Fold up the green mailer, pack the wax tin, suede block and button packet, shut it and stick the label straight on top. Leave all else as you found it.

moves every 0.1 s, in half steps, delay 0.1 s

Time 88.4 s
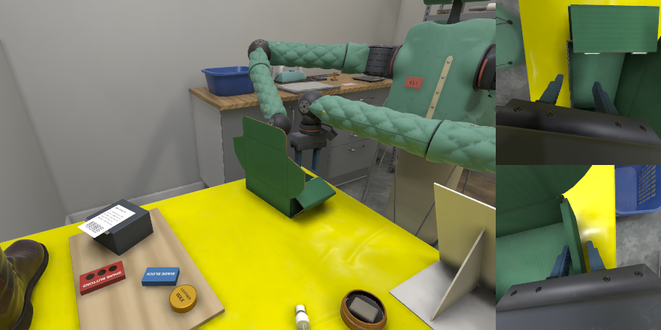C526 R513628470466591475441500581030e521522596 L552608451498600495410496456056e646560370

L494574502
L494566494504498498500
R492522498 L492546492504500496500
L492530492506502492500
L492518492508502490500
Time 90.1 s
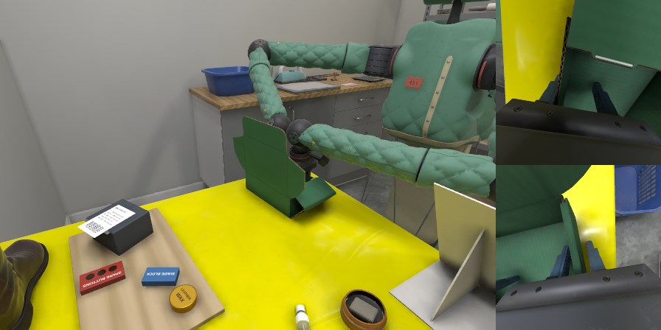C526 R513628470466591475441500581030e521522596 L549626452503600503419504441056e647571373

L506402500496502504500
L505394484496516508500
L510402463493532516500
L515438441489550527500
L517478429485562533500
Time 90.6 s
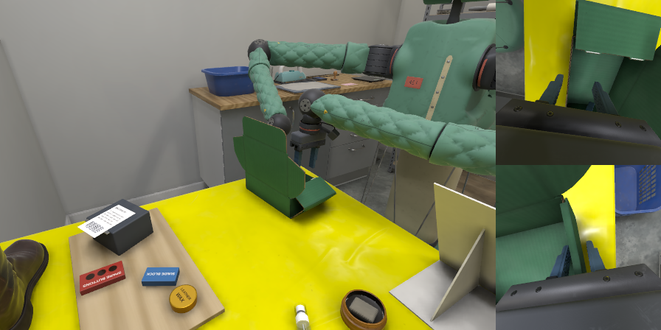C526 R513628470466591475441500581030e521522596 L551603449493600498413493451056e649559368

L519500425484566535500e597492442
L519504427484568537500e606496445
L519506427484570537500e616504449
L519506429484568537500e620508454
L519506431484568539500e624510460
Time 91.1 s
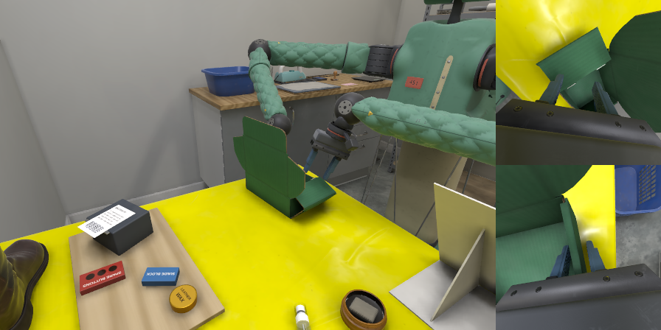C526 R513628470466591475441500581030e521522597 L555601429460591499409460512056e676556352

L517510433486566541500e623512468
L505530440492556548500
L494548452502542552500
L485550475512522542500
L482542493515504527500
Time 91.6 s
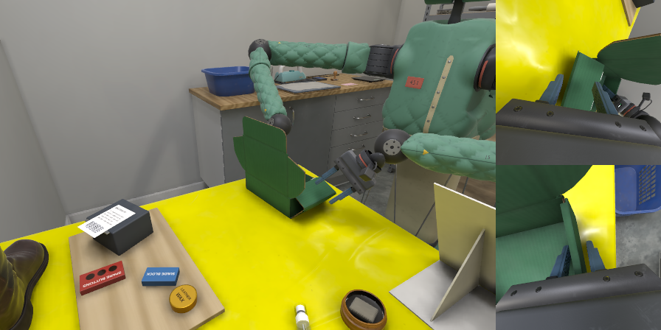C526 R513628470466591475441500581030e521522597 L557608413430568521452433557056e707562345

L486526503511498514500
L494506502
hold
hold
hold
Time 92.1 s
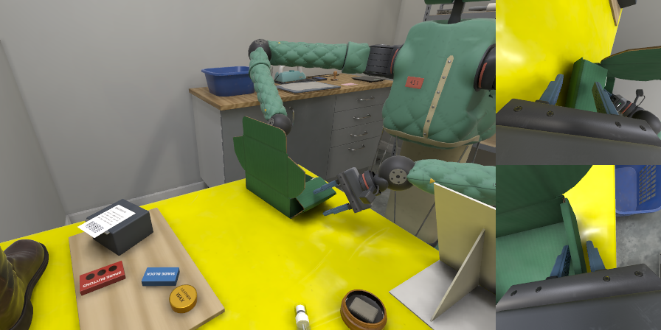C526 R513628470466591475441500581030e521522597 L554614411423557527462424552056e711570346

hold
L500500504
L498500506
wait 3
L485498523504500504488
L470498543506500506500
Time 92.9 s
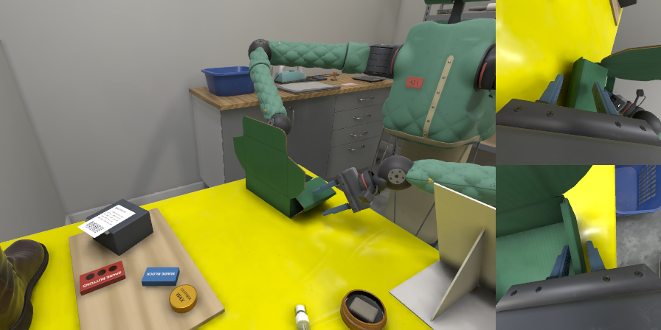C526 R513628470466591475441500581030e521522597 L554614412423557527462424552056e711570346

L466490548
L472480541
L474482537496500496500
L478492535488500493500
L483504525473500481500
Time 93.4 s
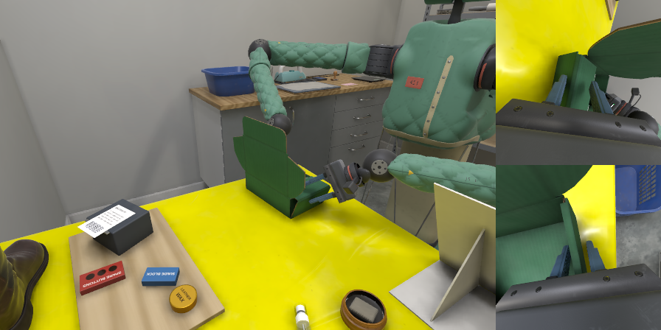C526 R513628470466591475441500581030e521522596 L546611423423557527462423552044e698574350

L491516514459500470500
L492526510450500460500
L494532510446500458500
L496532508446500460500
L498536504450500462500
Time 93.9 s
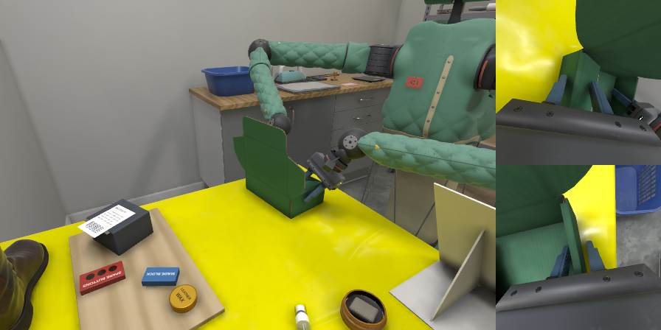C526 R513628470466591475441500581030e521522596 L543616427441581502447458574044e678563353

L500538504458500468500
L500534502467500473500
L502522500481500485500
hold
L502502500
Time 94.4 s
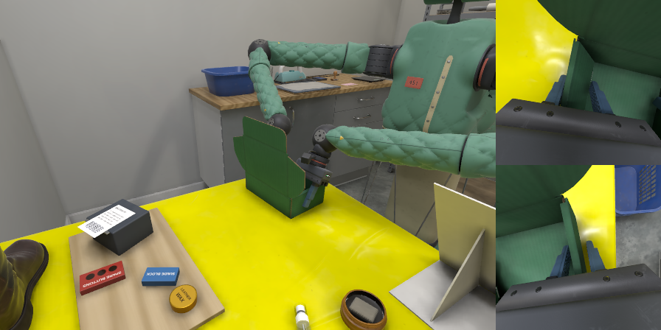C526 R513628470466591475441500581030e521522596 L543625428463588472441501581044e657555362

hold
L502498500500500500490
L502498498500500500490
L504498496500500500490
L510496490500500500490
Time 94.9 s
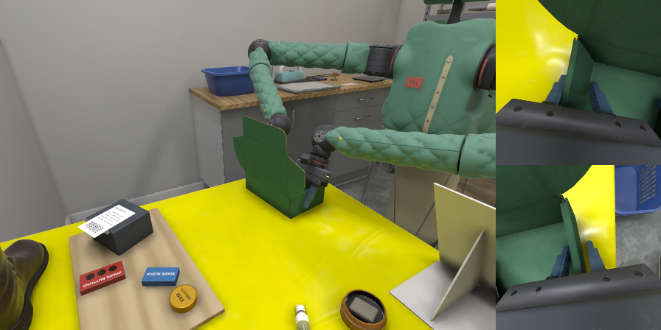C526 R513628470466591475441500581030e521522597 L543625428463589472441500581042e657556362

L513494487500500500490
L513494485500500500490
L510494490500500500490
L506496492500500500475
hold
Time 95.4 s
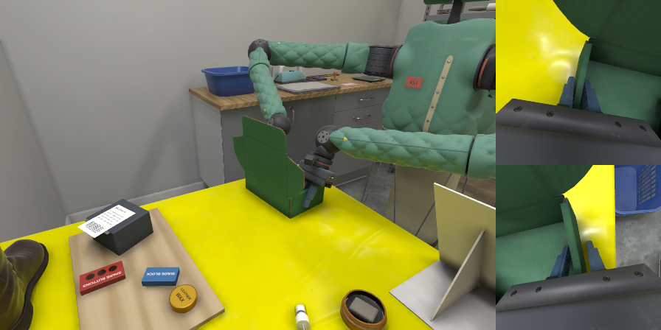C526 R513628470466591475441500581030e521522597 L545624425463589473441500581015e660555360

hold
hold
L502506498500500500497
L502516498
L502526498
L502536498
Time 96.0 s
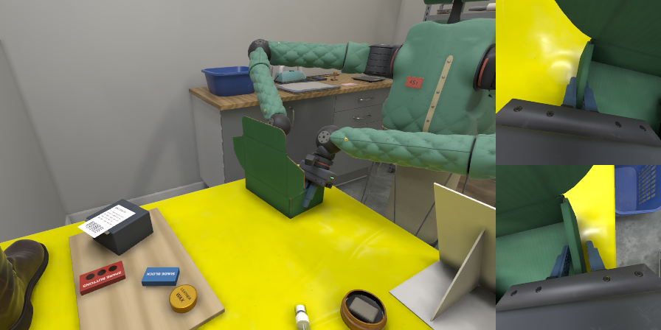C526 R513628470466591475441500581030e521522596 L545624424462589473441500581009e661555359

L502546498500500500506
L504548498
L502538496
hold
hold
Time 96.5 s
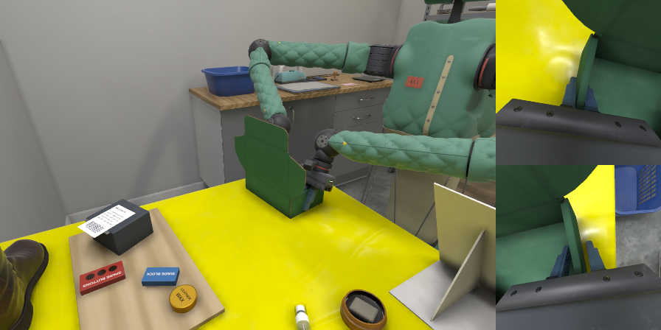C526 R513628470466591475441500581030e521522596 L546628425466591475441500581010e660557360

hold
L498530494492500508521
hold
hold
hold
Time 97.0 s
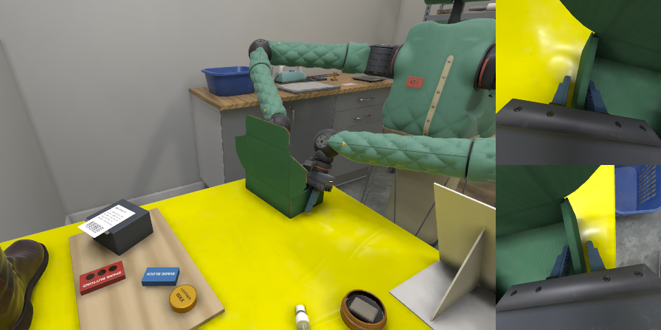C526 R513628470466591475441500581030e521522596 L546628425466591476441500581030e660557360

hold
hold
R494504498492500510540 L498506492490500510540
R494484498492502510540 L498482492490498510540
R498454500494502508540 L498452492492498510540
R508422508496504504540e507468516 L502420498496494508540
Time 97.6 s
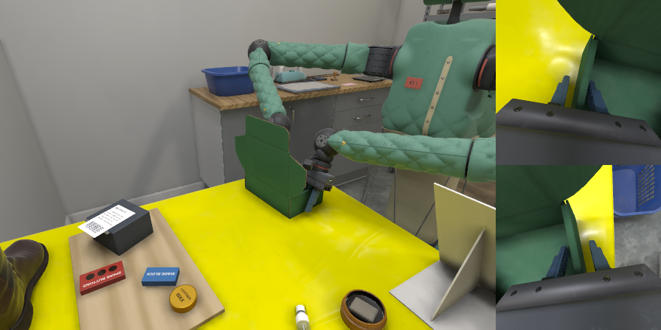C526 R512627470464590474442500581051e522522597 L545627424466590474441501580044e660557360

R532400535498518494538e509458532 L512390497502480506527e498452492
R551406562501534484500e514464543 L518380493510464502500
R564426581505546476500e514476551 L520380489516450499500
R574450593507552470500e517492555 L521392487522438497500
R579462599508556466500e519498561 L521396483524432497500
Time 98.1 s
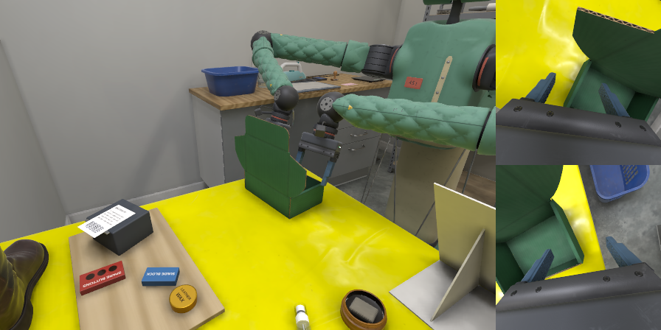C526 R523605484470594484466505594100e526513610 L548598422472592472419493559082e661545358

R581464600508558466500e523500563 L521402485524430495500
R580462596508556466500e525506569 L523400487524430495500
R578462591509552468500e527510569 L523398487524430495500e498456502
R561472569507540476500e520512551 L524398489524430497500e500430496
R540482542505526484500e513506529 L524402489524430497500e508416494
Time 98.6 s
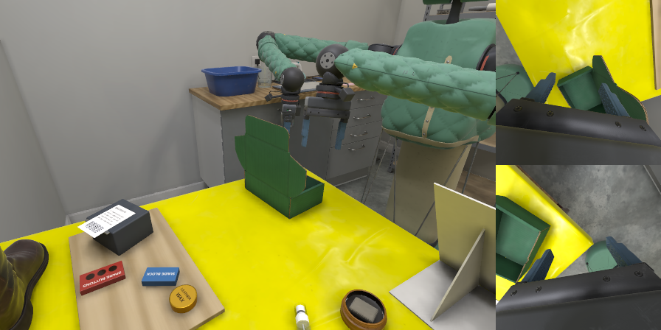C526 R543595509495600498516502599100e533513631 L554571419492598482401491496082e661536357

R519492519 L522404489524434497500e510434498
R508496506502504496500 L518414489522440497500e510462498
L512434493516454497500
R502500500 L510456496510470498500
L508476498506484498500
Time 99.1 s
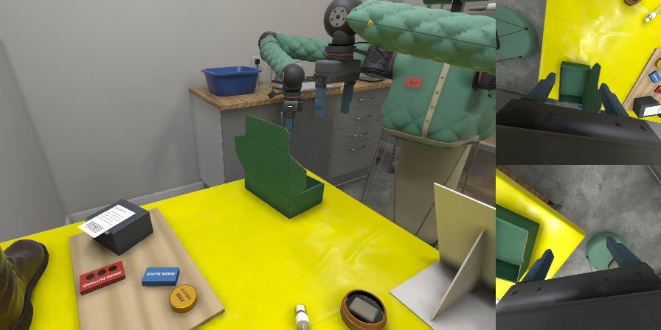C526 R547594513501600500524500597100e536513636 L558549416500600499417499445082e665520356

hold
hold
hold
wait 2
R504496500 L506498498
hold
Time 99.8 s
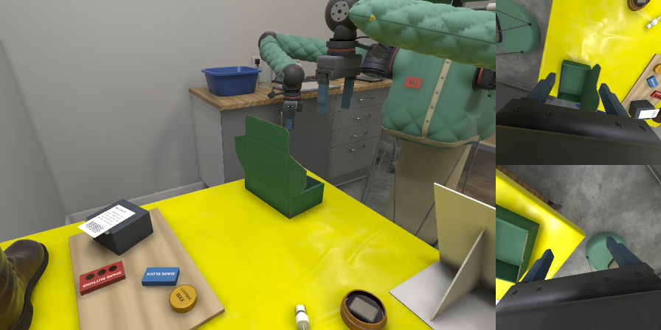C526 R547594513501600500524500597100e536513636 L558547416501600500419501441082e665519355

hold
hold
B501502498
B503507491
B506516480
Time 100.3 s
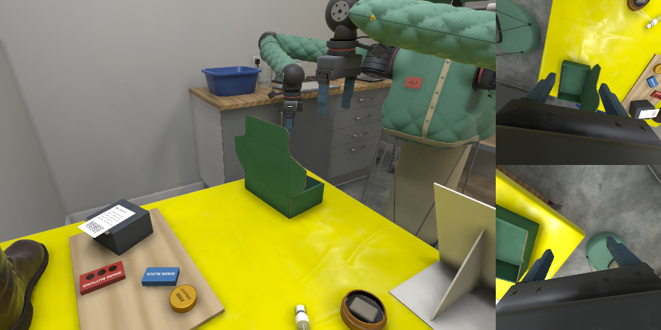C526 R547594513501600500524500597100e536513636 L558547416501600500419501442082e665519355

B509526469
L506498496 B513534459
B516542449
B519548441
B522553435
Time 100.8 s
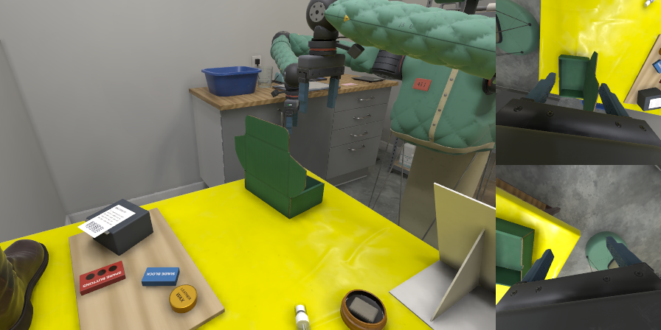C526 R550594518501600500538500592100e554513641 L547547421501600501411501454082e647519345

B525559428
B525561425
B526563422
B527564422
B527563422
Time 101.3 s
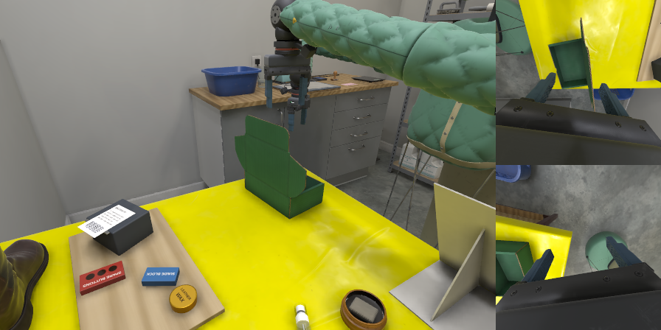C526 R557594527501600500562500578100e594513644 L528547434501600500402501480082e605519335

B526561424
B524558429
B521552436
B519547442
B515539453
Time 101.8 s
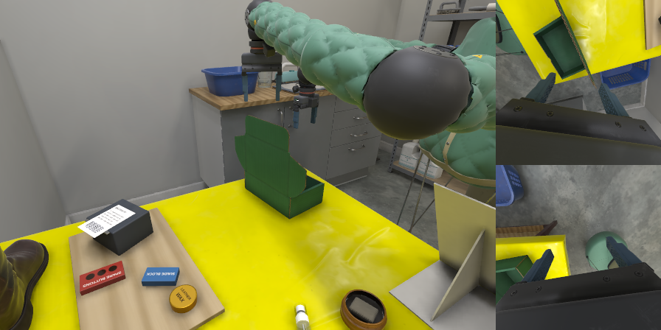C526 R567594533501600500582500558100e640514634 L512547453501600500400501509082e553519337

B512532461
B509523471
B506515482
hold
hold
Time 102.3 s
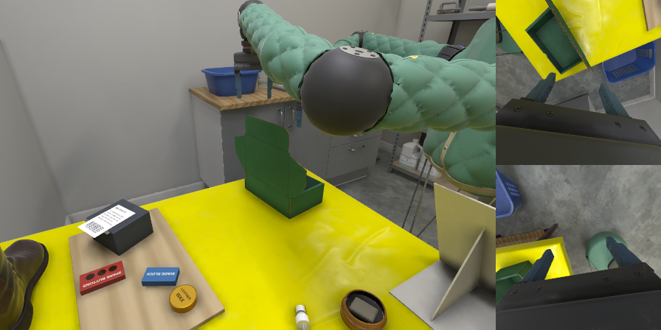C526 R571594535500600500587500550100e652514628 L509547459501600500402501518082e539519340

hold
hold
hold
hold
Le498490508
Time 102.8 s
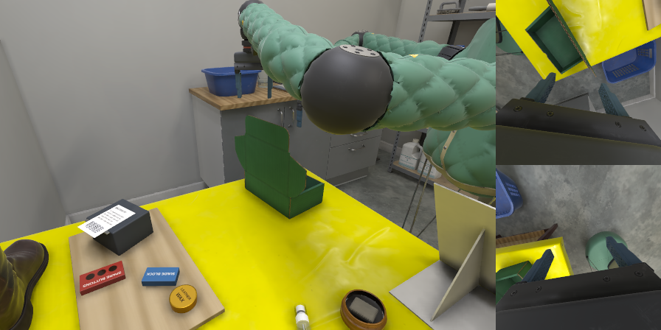C526 R571594535500600500587500550100e652513628 L509547460501600500402501518082e539519340

Le504460502
L504496500e508442500
Le510440500
Le510442504
Le510444508
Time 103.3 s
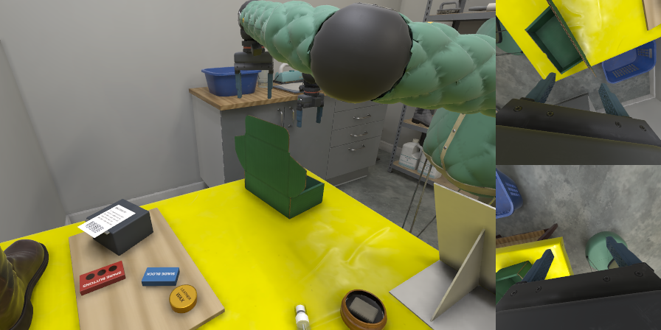C526 R571594535500600500587500550100e652513628 L509547460501600500402501518082e541508338

Le510444510
Le513442511
Le513442515
Le513444519
Le515444517
